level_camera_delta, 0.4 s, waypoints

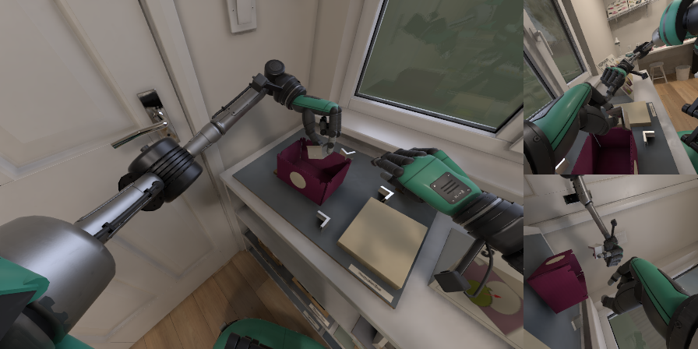R 240 278 268, -9 51 85, -65 -68 34, 12, tips 15 27 124, 15 65 125, 7 44 74, -10 40 66, -22 39 59. L 135 259 324, 19 82 -54, -82 44 37, 0, tips 15 -37 124, 18 -53 126, 7 -45 63, -10 -42 56, -22 -42 51. Base. Camera 457, -5 72 69, 100 6 0

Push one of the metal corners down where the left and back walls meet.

R474480491524486515499t500500500i500500500m500500500r500500501l500500500 L501488491468480493500t503487496i501514495m500500500r500499499l500500500 B500500500
